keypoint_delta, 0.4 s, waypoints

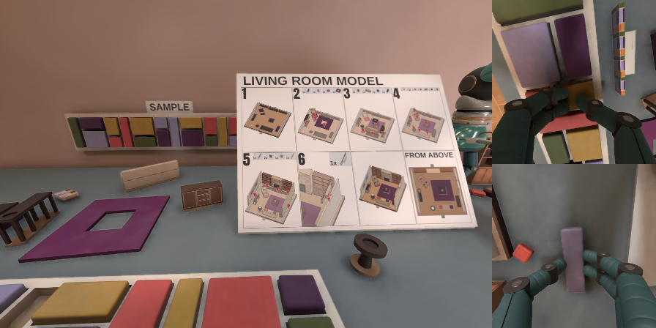R 518 197 413, 2 100 0, -100 2 1, 21, tips 0 -19 145, 12 19 146, -12 20 146. L -435 179 104, 0 100 1, 20 -1 98, 8, tips 0 11 141, 12 -15 143, -12 -13 143. Base. Camera 227, 0 33 94, 100 0 0

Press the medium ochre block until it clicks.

R499501501485500500515500500t500514495i500489496m500489497 L499510501505499518499500484t500510504i500495504m500493504 B500500500
